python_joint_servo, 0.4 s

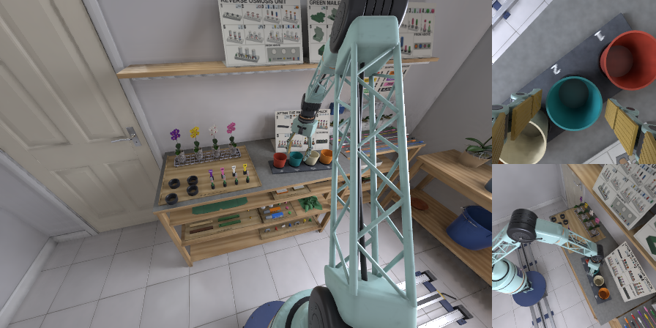R joints 24 47 90 1 43 27, 819 -342 97, 1 1 -100, 79 62 1, 105. Torso joints 155. Camera 62 190 744, 74 -18 -65, -24 -97 0
arm.servo_j([0.414, 0.816, 1.568, 0.017, 0.756, 0.479])
arm.gripper.move(0.105)
torso.move(0.155)

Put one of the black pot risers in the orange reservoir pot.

arm.servo_j([0.414, 0.783, 1.554, 0.016, 0.803, 0.480])
